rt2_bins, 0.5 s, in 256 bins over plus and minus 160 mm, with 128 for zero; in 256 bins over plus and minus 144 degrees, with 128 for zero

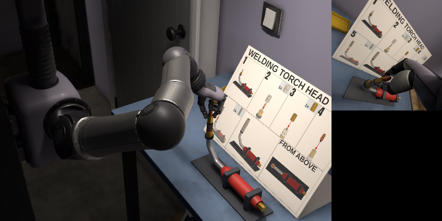R 430 -175 177, -2 1 -100, 92 -39 -2, 3, tips 13 29 104, 13 50 105, 6 38 52, -8 36 47. Base. Camera -160 -968 894, 40 71 -58, 87 -50 -1

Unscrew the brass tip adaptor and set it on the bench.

0 129 128 130 128 128 149 255 128 128 128 128 128 128 128 128 128 128 128 128 128 128 128
